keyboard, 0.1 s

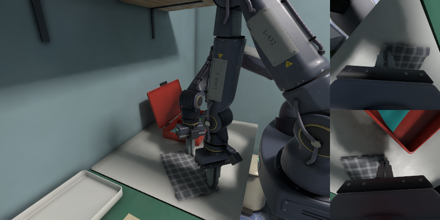R 88 434 648, 0 100 1, 96 0 27, 3. L 138 434 468, 0 100 0, -96 0 -27, 9. Base. Camera 451, -1 36 93, 100 4 0

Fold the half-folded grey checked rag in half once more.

R> z18 L> f1 z11
